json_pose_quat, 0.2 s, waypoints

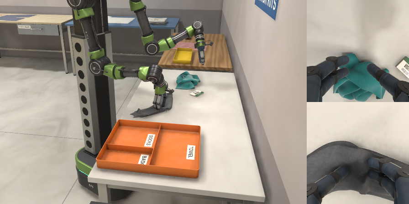R 493 -58 19, 0 0 -100, 8 -100 0, 30, tips 0 -24 145, 12 23 146, -12 23 146. L 476 454 160, 14 10 -99, 55 -84 0, 29, tips 0 24 146, 12 -23 147, -12 -22 147. Base. Camera 1372 -1285 762, -55 72 -43, 80 61 0
{"right": {"position": [0.493, -0.058, 0.019], "rotation": [0.001, 0.999, 0.039, -0.002], "gripper": 0.030, "thumb": [0.000, -0.024, 0.145], "index": [0.012, 0.023, 0.146], "middle": [-0.012, 0.023, 0.146]}, "left": {"position": [0.476, 0.454, 0.160], "rotation": [0.026, -0.955, -0.285, -0.082], "gripper": 0.029, "thumb": [0.000, 0.024, 0.146], "index": [0.012, -0.023, 0.147], "middle": [-0.012, -0.022, 0.147]}, "base": [0.000, 0.000, 0.000]}

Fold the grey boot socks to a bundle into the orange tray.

{"right": {"position": [0.492, -0.059, 0.014], "rotation": [0.000, 0.999, 0.039, -0.004], "gripper": 0.023, "thumb": [0.000, -0.021, 0.146], "index": [0.012, 0.019, 0.147], "middle": [-0.012, 0.018, 0.147]}, "left": {"position": [0.476, 0.453, 0.160], "gripper": 0.030, "middle": [-0.012, -0.023, 0.147]}}
